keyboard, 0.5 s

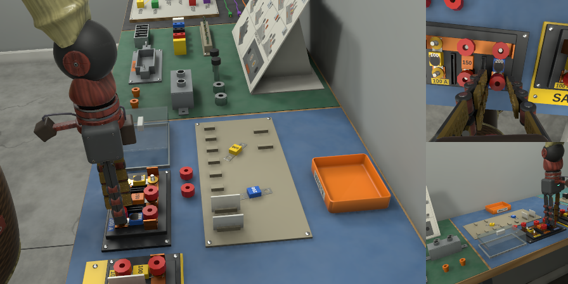R -181 524 572, 0 100 0, 22 0 -98, 31. Camera 583, -2 57 82, 100 4 0

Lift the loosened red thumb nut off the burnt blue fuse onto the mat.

> e63
